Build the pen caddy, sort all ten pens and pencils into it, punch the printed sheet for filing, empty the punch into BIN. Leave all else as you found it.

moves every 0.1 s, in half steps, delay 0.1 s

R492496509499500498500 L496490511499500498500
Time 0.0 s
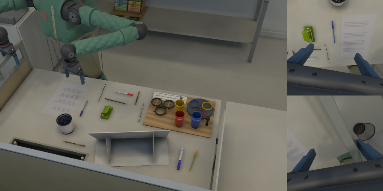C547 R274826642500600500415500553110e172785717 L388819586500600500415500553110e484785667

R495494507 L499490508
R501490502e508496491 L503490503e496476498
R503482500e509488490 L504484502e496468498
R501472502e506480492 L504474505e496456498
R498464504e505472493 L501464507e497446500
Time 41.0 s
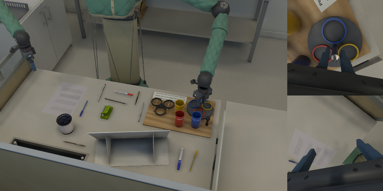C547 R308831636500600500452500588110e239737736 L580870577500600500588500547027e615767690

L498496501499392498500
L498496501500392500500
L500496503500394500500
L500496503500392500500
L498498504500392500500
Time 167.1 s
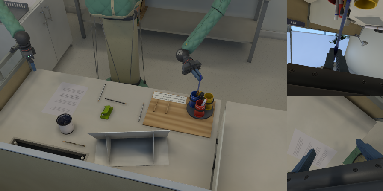C547 R308831637500600500452500588110e239737736 L576820584541511410591500542008e624733699

L498562507
L496578508497500500500
L498578507
L496572508
L498560507
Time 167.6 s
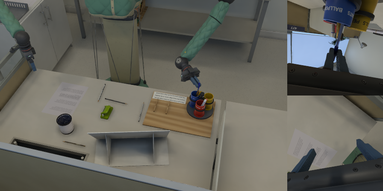C547 R308831636500600500452500588110e239737736 L575839585541510410591500542009e622745696

L497546505
L497532505
L498514504
L500500503500500500513
hold
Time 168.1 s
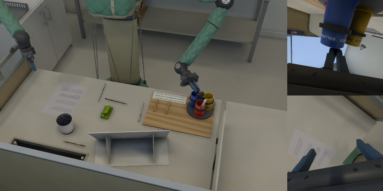C547 R308831637500600500452500588110e239737736 L575848586541510410591500542009e620754695

hold
hold
hold
hold
L486494530502500499500
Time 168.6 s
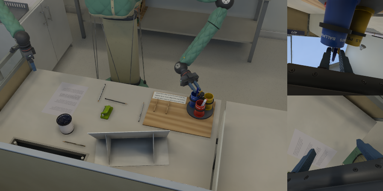C547 R307831637500600500452500588110e239737736 L575848586541510410591500542022e620754695

L465494555504502499506
L430502545514510501500
L400514521527516504500e493512485
L382522505532520504500
L380524493531522503500
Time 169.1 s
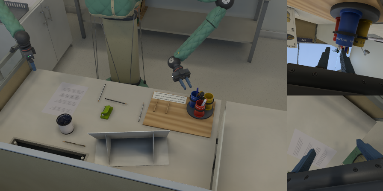C547 R307831637500600500452500588110e239737736 L560849595535521409593497536028e620754694

L377526490531524503500
L380526490532526504500
L380526490531526506500
L379526489529526504500
L383526488529526504500
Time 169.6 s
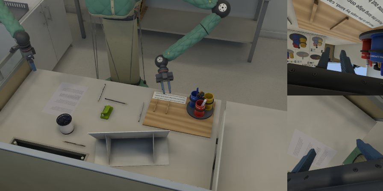C547 R307831637500600500452500588110e239737736 L524858591512550415599493510028e615764688

L383526488529526504500e462544445
L386528488528526505500
L392528488525526505500
L416526492521520506500
L441520494515516506500
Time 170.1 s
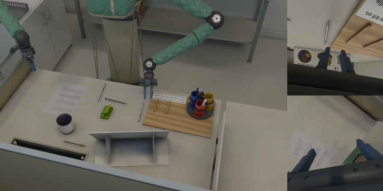C547 R307831636500600500452500588110e239737736 L493866588491571430599497485028e605776675

L470512499
L491502502503502500500
hold
hold
hold
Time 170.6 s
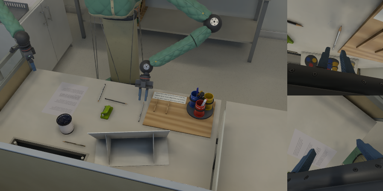C547 R307831637500600500452500588110e239737736 L487869587486574434598500480028e602779671

hold
L504500499
hold
L504498502
hold
L501498502
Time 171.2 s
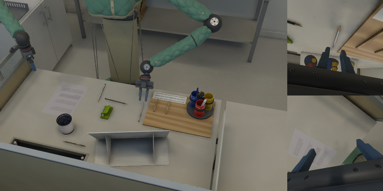C547 R307831637500600500452500588110e239737736 L488869587486574434598500480028e602779671

hold
L501510502
L501532504
L501548504
L501544502500498500500
L500534503
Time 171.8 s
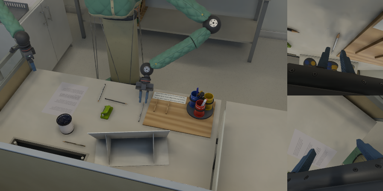C547 R307831637500600500452500588110e239737736 L488875587486574434598500480028e600782671

L501522502
L501512502500500500472
hold
hold
L501498502
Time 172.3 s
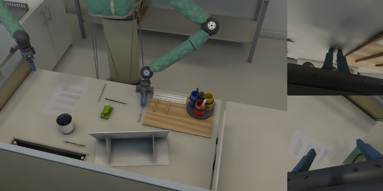C547 R307831637500600500452500588110e239737736 L488881587487574434598500480007e598786671

hold
hold
L501470502504498505500
L504438502508496509500
L515410503517492517500
L527396504525488524500
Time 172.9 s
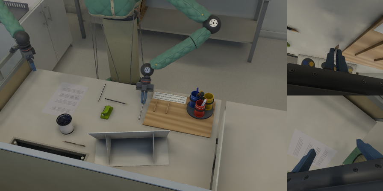C547 R307831636500600500452500588110e239737736 L489873587485577438598506483007e601782671

L541390502527486527500
L555386501531484528500
L567392502533484527500
L574396501533482524500
L580404499535482523500
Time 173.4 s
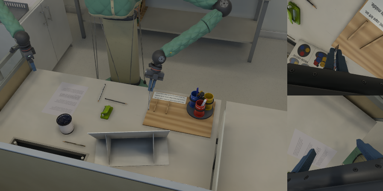C547 R307831637500600500452500588110e239737736 L502844588473586457595532503007e614756677

L586408497536482522500
L588414497537482519500
L594416497537482516500
L597422498537480516500
L600426498537480513500
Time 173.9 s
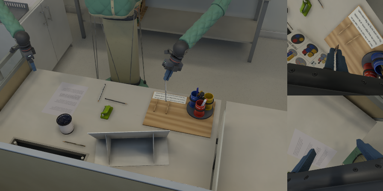C547 R307831637500600500452500588110e239737736 L524823587463591479586542529007e622734690

L605432498539480512500
L607438497540482511500
L613444495540482508500
L614454494541482505500
L617472494541482505500
